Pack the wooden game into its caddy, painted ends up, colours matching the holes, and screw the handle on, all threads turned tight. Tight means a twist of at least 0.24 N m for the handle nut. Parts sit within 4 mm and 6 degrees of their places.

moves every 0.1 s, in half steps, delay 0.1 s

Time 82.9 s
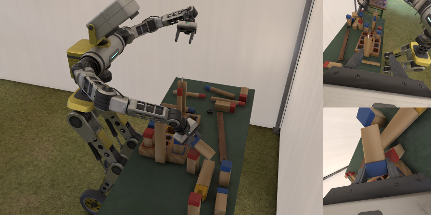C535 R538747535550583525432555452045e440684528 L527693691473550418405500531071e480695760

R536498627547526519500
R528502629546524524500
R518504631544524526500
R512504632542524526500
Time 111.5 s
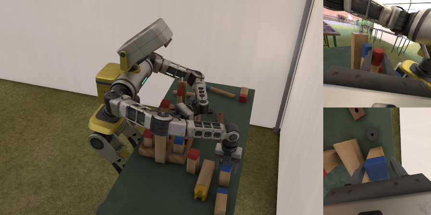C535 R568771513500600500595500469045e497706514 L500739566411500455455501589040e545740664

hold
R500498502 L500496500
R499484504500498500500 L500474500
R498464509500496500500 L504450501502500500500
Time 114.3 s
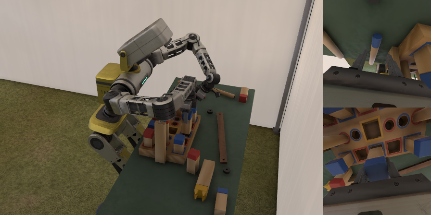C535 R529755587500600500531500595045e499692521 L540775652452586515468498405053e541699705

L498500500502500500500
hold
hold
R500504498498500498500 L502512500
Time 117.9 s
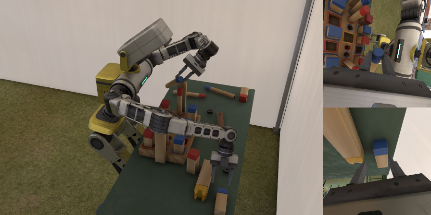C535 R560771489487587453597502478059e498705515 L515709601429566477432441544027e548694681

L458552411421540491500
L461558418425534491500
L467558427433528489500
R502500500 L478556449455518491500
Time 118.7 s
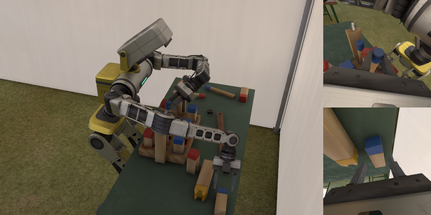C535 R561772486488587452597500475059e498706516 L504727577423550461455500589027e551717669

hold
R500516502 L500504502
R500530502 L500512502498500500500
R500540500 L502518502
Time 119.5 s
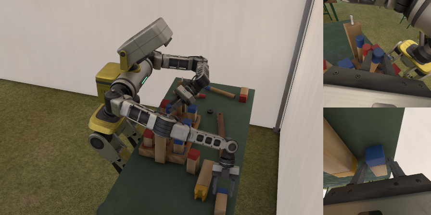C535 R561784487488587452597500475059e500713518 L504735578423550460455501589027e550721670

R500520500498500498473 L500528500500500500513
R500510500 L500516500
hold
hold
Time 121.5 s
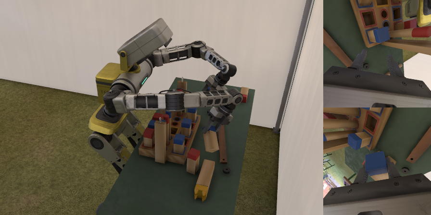C535 R548747559446583485572555542045e511691543 L561750629456589515436458564056e549698684

R437440604540480525500e490454522 L602538590534492465500e498490498
R431442602541482522500e490466510 L603538587531492463500e504500499
R426444600543482522500e489478496 L604538589531492463503
R419456596547482519500e491490485 L603536587531494461500
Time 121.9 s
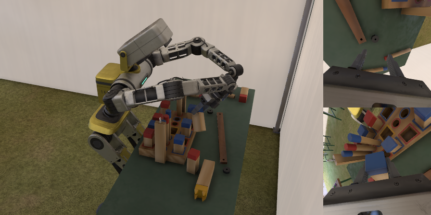C535 R536736579435576498556551565045e509684546 L580757647474591532423460550056e548697684

R413474595549484519500e494502479 L603536587529494462500
R406500590548486517500e499518474 L603536587527494460500
R405522584546488515500e505532475 L605536587524494458500
R405540576546490513500e509548476 L602534584522496459500
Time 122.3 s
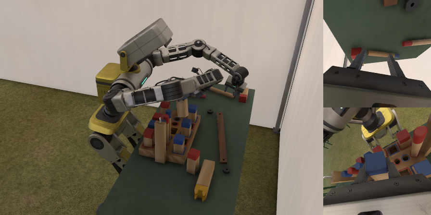C535 R516730599424564513540530587045e508684542 L602764666496586551411474537059e549700682

R410552569543492510500e511554482 L595530577520498459500e507544493
R425562554534494507500e512558489 L575524560516498466500e505544493
R446566537524496505500e511554494 L553518542510500478500
R471562520513500502500 L528510519505502487500
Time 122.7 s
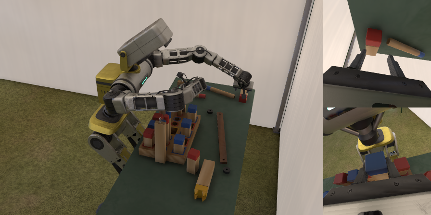C535 R497741614418552524531506595045e510695538 L622770683516576563405495530059e551708679

R491550508 L509504504
R498528502502500500500
R500510500
hold
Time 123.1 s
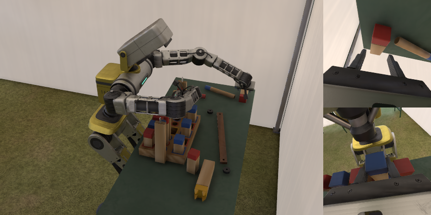C535 R493752616418550527531500595045e512702538 L625772686521573565405500531059e551710679

hold
R502504500 L500516500
R504508497498502500500 L500532502
R504516497 L500542502500498500500
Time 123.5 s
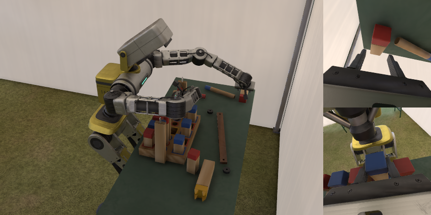C535 R493753616418550527531500595045e512703538 L625774686521573565405500531059e551712678

R500522500 L500544500
R498532500 L500544500
R500540500 L500542500
R502538500e504516507 L500532500
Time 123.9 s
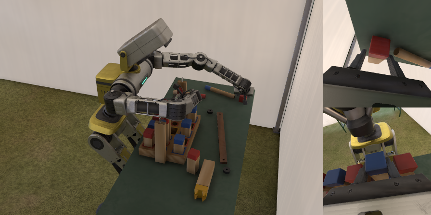C535 R494758616418550527532501595045e512706539 L625782686521573565405500530059e551718675

R500528500500500500510 L502522500500502500473
R500514500500500500507
L500502498500500500500
hold
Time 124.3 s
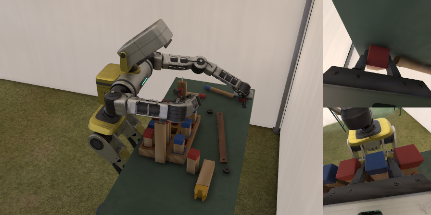C535 R494764616418550527532501595052e513709540 L626787686521573565405500531045e551721674

R500496500 L498496498
R500474500 L493476495501502504500
R502446498 L485450489500504510500
R504422489498500498500e489448484 L461438467499510525500
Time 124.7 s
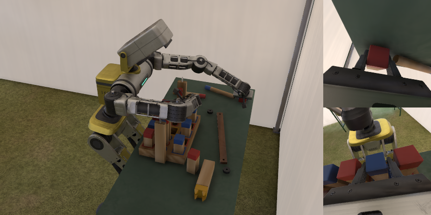C535 R494762616418550527531501595052e512708539 L625786686520573565405499531045e551720675

R511406473497500495500e481434475 L432438444500516541500
R522406449496502489500e467432458 L414438427498522551500
R533412428493504485505e455434448 L407440421495524556500
R536416417491506484500e451440451 L404440419491526557500
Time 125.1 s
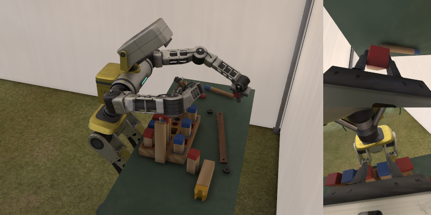C535 R498740607422556527533501594052e505691530 L609771672505579561416470545045e550705679

R538424413491506484510e450450453 L402440420489526555500
R544450402490506482500e450466453 L402438418487526556500
R548480393489506478506e452480455 L404438417482528555500e494456473
R549508388489506476500e456496456 L404440417478528553500e489444467
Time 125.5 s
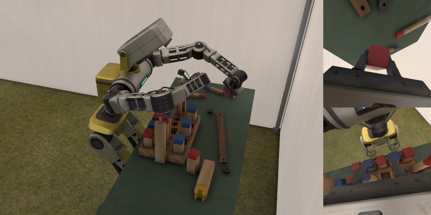C535 R507726587432569526538503592070e493683519 L588757654483582555445446564045e549697676

R549532390489506476500e463508458 L404438417476526552500e489448464
R550554394489506478500e470520461 L403438415474526552500e487456464
R547570399490506480500e474526464 L403438415471528551500e487462464
R545576401490506480500e477530468 L403438415469528547500e485466468
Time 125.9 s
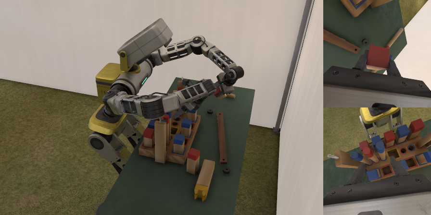C535 R518734563447581523544503590070e486687510 L567744636462581545483446582045e546686669

R546574403490506480500e478530472 L403438415464526546500e485470468
R544572405492506479500e481528475 L401446412460524547500e491484473
R541568410492506481500e484526479 L403462411458524545500e499504476
R533554430493506485500 L415498421461520538500
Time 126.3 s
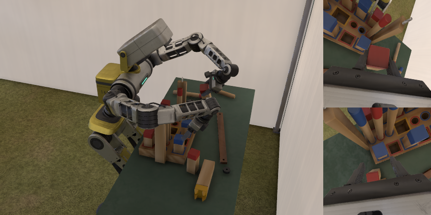C535 R526748544459589521548501588070e483691506 L549733620445576534512467594045e545682664

R523538453496504489500 L430538436467516529500
R512520477496502493500 L450572455476510521500
L467592470484506513500e514554487
R500500500 L482584483491504506500e510546488
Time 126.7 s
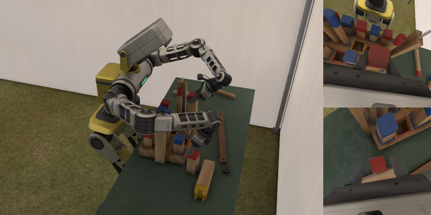C535 R532757533468593519551500586070e481695503 L532742605431569524530497595045e548693659

L492560491495502503500e506532491
L497530496
hold
hold
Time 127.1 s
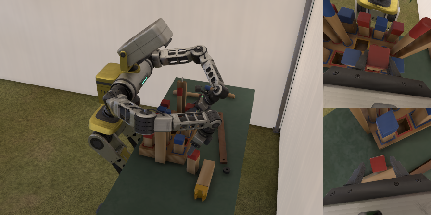C535 R532757533468593519551500586070e481695503 L531753604430568523531500595045e549698658

hold
R500512502 L500504502
R500526502 L500512502502498500500
R500538502 L500518502
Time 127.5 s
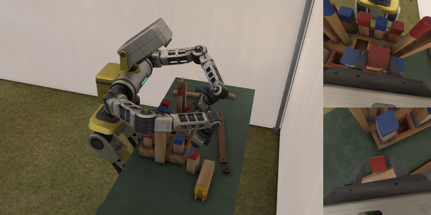C535 R532759533468593519551500586070e481696503 L531754604430568522531500595045e549698659

R500542500502498502500 L500524500
R500540500 L500532500
R500536500500500500500 L500540500
R498528500 L500536500
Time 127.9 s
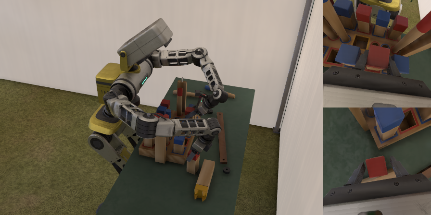C535 R532768533467592519550500586070e483700503 L531761604430568523530500595045e549702658

R500520500500500498463 L500528500500500500510
R500510500 L500516500500500500507
hold
hold
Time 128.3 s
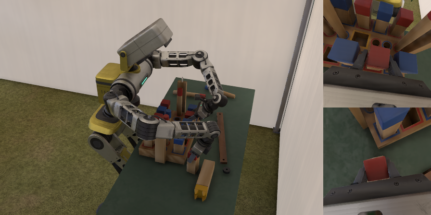C535 R532771533468593519550500586045e483702503 L531765604430568522530500595052e550705657

R500496500 L500494500
R498472502e498480502 L500472500
R498440509 L500446500e495462507
R493406528500496500500 L502426508504496497500
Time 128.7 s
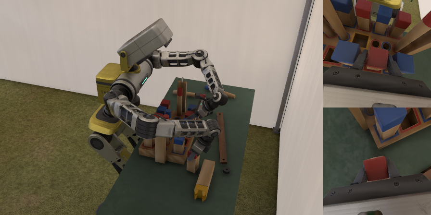C535 R532767534468593519550500586045e482700503 L531761604430568523530500595052e549703658

R490386543500492500500 L508418519513488493500
R488380551500492500500 L515418542528470486500
R483384558500490502500e502446522 L521424563543452481500e484428560
R480408573500488502500e509450527 L526426576551442478500e475424566
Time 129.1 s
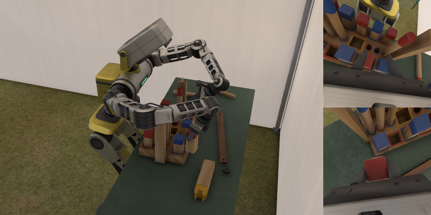C535 R529742543467593517546500589045e481690505 L533743611432570522513483598052e548691664

R478442586500486500500e516464529 L529430582554440475500e468428566
R476494593500486500500e524482528 L529448582554438475500e467442562
R475538591500486500500 L529472582554436475500e467454560
R482576571500488500500 L529508584552434475500e477478558
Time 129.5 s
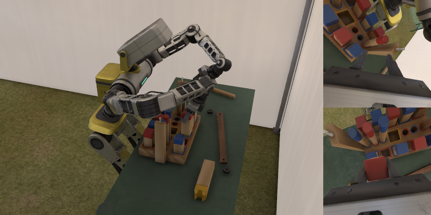C535 R524734562465593513536500593045e484682511 L539730629436574519463448577052e541676678

R489598545500492500500 L529538584552434475500e488506564
R494588522 L529558582551432478500e500532569
R498560509 L529566582551432478500e502544569
R498530502502500500500 L529568582549432478500e498552570
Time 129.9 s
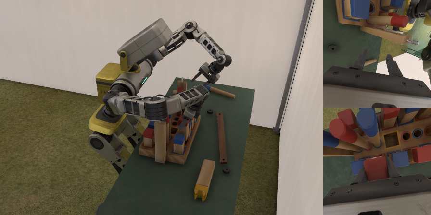C535 R521753571464593511531501595045e491687514 L545739647440578517426437524052e538676693

L529570582548430476500e493554567
R502500500 L529570582546430476500e488550562
L529568582547428478500e487552556
L529568582545428479500e482554555
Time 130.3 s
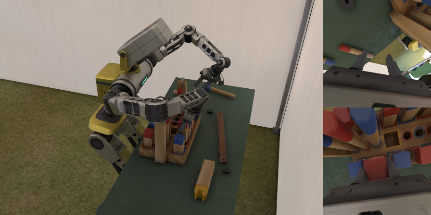C535 R521755571464593512531500595045e492689514 L552755666445582515421454460052e537688708

L529568582543428479500e481548547
L528566580541428480500e481542538
L527562574539432482500e482540532
L520548559530446486500e486532523
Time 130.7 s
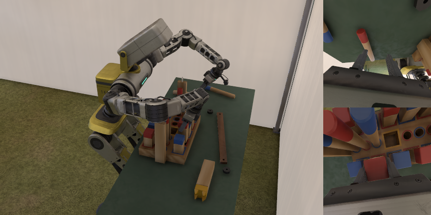C535 R521755571464593512531500595045e492689514 L559771686450585513458489410052e532701720

L514532540520464490500e491518514
L508516521511482494500e495510507
Le498502502
hold
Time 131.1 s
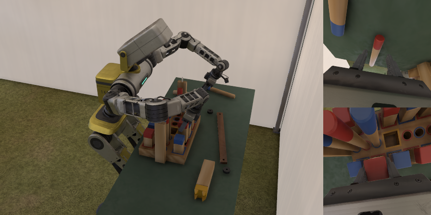C535 R521755571464593512531500595045e492689514 L560776692451587512475500403052e530704722

hold
R498506500 L500512500
R498512500 L500522500
R498516500 L500530500
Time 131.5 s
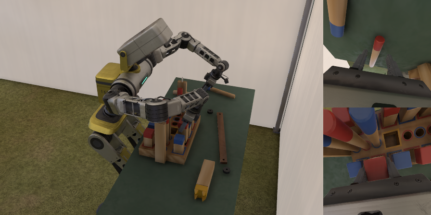C535 R521757571464593512531500595045e492690514 L560778692452587513474500403052e531704722

R500522500 L500534500e505522497
R500532498 L500532500e502522500
R500540500 L500530500
R500536500500498500500 L502522498
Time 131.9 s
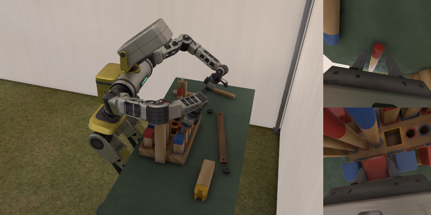C535 R521762571464593512531500595045e493692514 L560785692452587513474500403052e532708721

R500528500498498500510 L500516500500500500464
R500516500500500500507 L500508500
hold
hold
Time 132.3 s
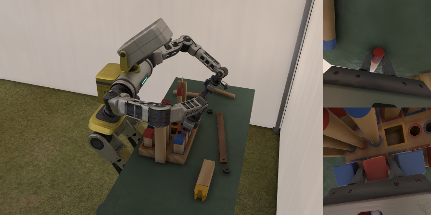C535 R521768571464593512530500595052e494695514 L561788692451586513474500403027e533709720

R500494500 L498496500
R500472500 L494474499498502500500
R500446498 L485446495495508503500
R501428496500504498500e484462499 L458424484485524509500
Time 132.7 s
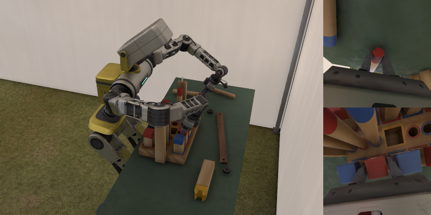C535 R521763571464593512530500595052e494694514 L560784691452587512473499404027e532708721

R505426487498510498500 L431414473475540515500
R514446460497528496500 L418410466467548519500
R525472432498548492513 L414408458462552522500
R533496408498566492500 L417404451460554522500
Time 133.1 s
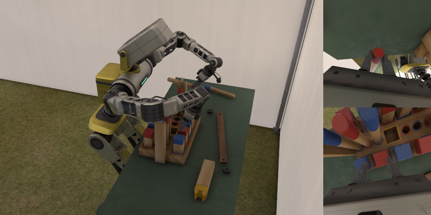C535 R523750565469594516545500589052e488687511 L545765685446584510446476419027e524705728

R538510393500578492521e429512451 L421402451458554523500
R540528386503582493500 L426400446454554524500
R541540388505580497500 L431400440451554522500e510472488
R539548390510578500500 L438398435449554522500e520466478
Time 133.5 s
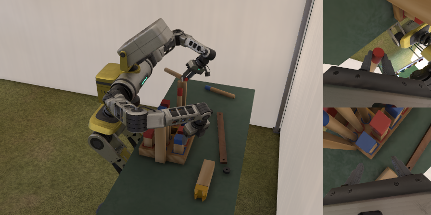C535 R532753541488594530587496549078e473691501 L528743674438578508427445460027e522703730

R537548391515578501500 L445396429447552521500e528462466
R538546393517576503500 L451396426447552521500e533458459
R537542401519568504500 L458396423445550519500
R529534421515554505500 L465396419443548520500
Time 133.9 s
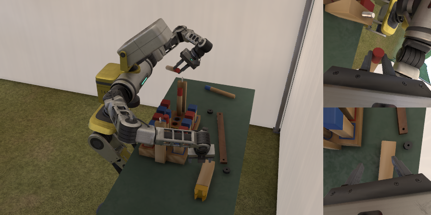C535 R540764517508590543600496491078e466699495 L516721658430571505430430516027e527694723

R520522445511536504500 L473396416441546520500
R511510473506518501500 L480398412440544518500e539462421
L486400409440542518500e538464413
L492402408442540516500e536472405
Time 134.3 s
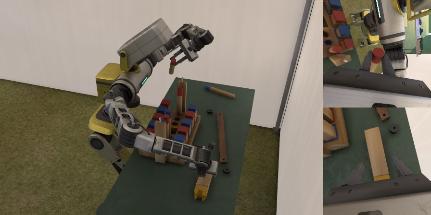C535 R544768507516587547595500468078e466704495 L510695637421562501458445572027e538684703

L499414413444536513500e530480406
L505450422451530512500e525496420
L507492433459524510500e524514436
L507546445467518509500e525538462
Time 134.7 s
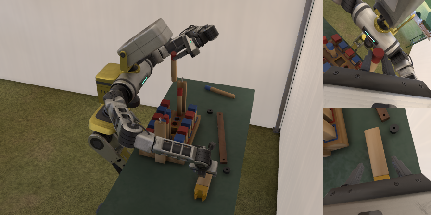C535 R544768507516587547595500468078e466704495 L511684622417556499480471594027e542682689

L507590456473514506500e525556481
L507614464478512504500e524566485
L507622466480510504500e520568488
L506618470482508504500e516564487
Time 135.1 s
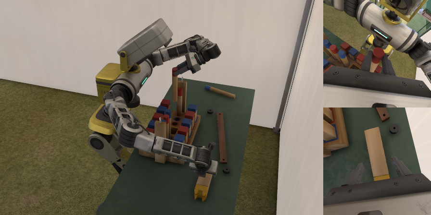C535 R544768507516587547595500468078e466704495 L512707611414551497492492599027e549697682

L505608476486508501500e511558485
L505584485490506500500e507548493
L502558491e503530495
L500530498
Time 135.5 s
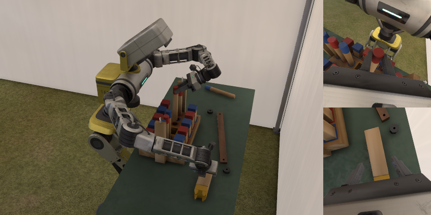C535 R544768507516587547595500468078e466704495 L513727607413550497496500600027e550707680

L500508500500500500500
hold
hold
R500516500 L500504500
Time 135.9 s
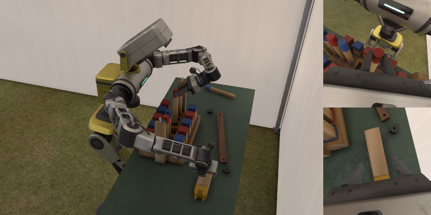C535 R544768507516587547595500468078e466704495 L513728607413550497497500600027e550708680

R500534502 L502510500
R500546502 L502516500
R500550500 L500522500
R500550500 L500532500
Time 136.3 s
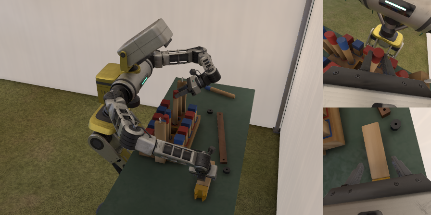C535 R544776508516587547595500468078e467707495 L514730607413550497497500600027e551709680

R500546500e513514504 L500540500
R500536500 L500538500
R500524500500500500463 L500530500500500500513
L500514500
